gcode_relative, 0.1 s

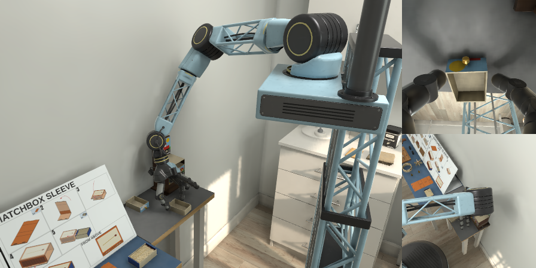R 544 -52 813, -34 13 -93, -32 -95 -1, 63, tips 0 -44 176, 30 122 159, 0 42 178, -30 124 157. Camera 35 1046 1653, 31 -86 -40, -94 -34 1

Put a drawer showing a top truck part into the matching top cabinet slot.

G91 G1 X0.0 Y-0.1 Z-0.4 A0.1 B0.2 C0.0 S63.0
